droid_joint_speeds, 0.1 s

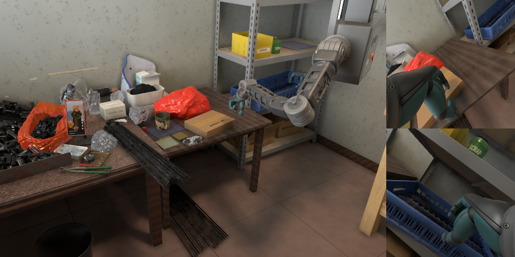R joints -44 100 -19 121 -39 -57 140, 399 -467 652, 43 -12 -89, 87 -22 45, 42, tips 15 18 124, 21 75 126, 4 75 125, -13 76 122. L joints -4 57 -14 119 51 -55 2, 451 284 675, 0 0 -100, -86 50 0, 16, tips 17 -25 106, 17 -68 108, 6 -44 74, -10 -41 66. Torso joints 192. Base. Camera -285 1743 1410, 51 -73 -46, -81 -58 1

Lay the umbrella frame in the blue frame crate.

done
